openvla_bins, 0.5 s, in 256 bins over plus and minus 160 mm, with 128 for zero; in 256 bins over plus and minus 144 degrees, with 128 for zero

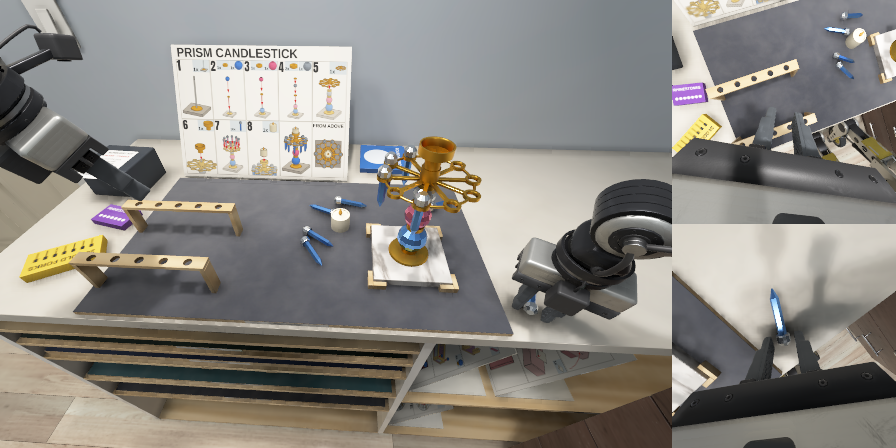R 306 129 429, 7 64 76, 84 38 -39, 30. L -275 -51 369, 24 41 88, 82 40 -41, 24. Base. Head 3 44. Camera 410, 0 -72 -69

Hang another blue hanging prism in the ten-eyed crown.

128 131 130 128 128 128 22 128 128 128 128 128 128 55 128 128 128 128 128
